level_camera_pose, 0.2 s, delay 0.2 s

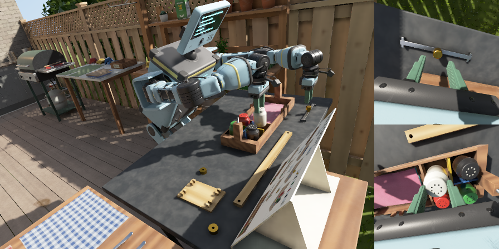R 250 479 961, 0 100 0, -62 0 -78, 42. L 537 543 1110, 0 100 0, -62 0 -79, 46. Base. Camera 1425, -8 47 88, 99 17 0
R563620490500600500438500422042 L634636527500600500438500421046 B500500500

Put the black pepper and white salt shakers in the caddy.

R563628490500600500438500422037 L635636527500600500438500421046
